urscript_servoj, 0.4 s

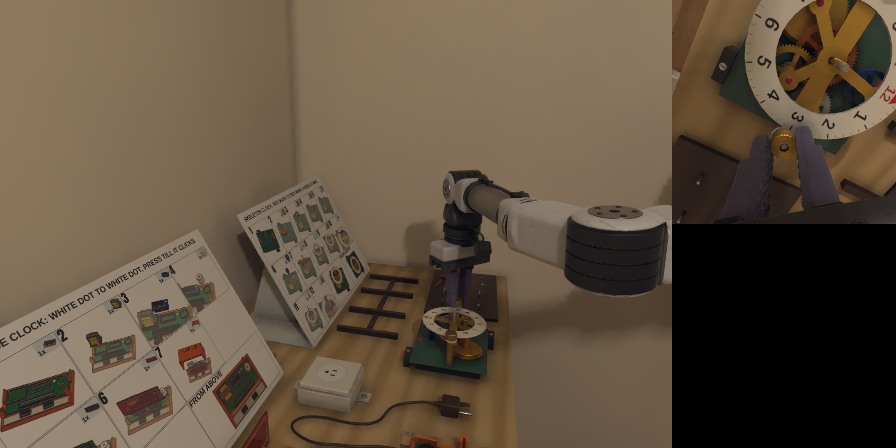R joints -42 86 91 98 -86 -89 -19, 761 -68 890, 0 -1 -100, 60 80 -1, 18. Torso joints 664. Base. Camera 570 791 1305, 45 -84 -29, -88 -47 -2
servoj([-0.7288, 1.5030, 1.5917, 1.7080, -1.5041, -1.5535, -0.3308])
rq_move(212)
set_torso([0.664])
set_base([0.000, 0.000, 0.0000])

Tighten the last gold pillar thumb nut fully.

servoj([-0.7256, 1.5085, 1.6001, 1.7045, -1.5126, -1.5480, 0.5701])
rq_move(235)
set_base([0.000, 0.000, -0.0001])
